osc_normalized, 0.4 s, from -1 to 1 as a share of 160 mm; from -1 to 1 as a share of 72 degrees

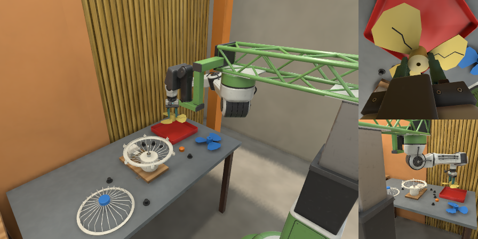R 913 -161 166, 0 1 -100, -67 -74 0, 43. Base. Camera -92 765 873, 62 -62 -48, -71 -71 -1

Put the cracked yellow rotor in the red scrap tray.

[0.092, -0.182, -0.368, 0.003, -0.001, -0.115, 0.31, 0.000, 0.000, 0.000]
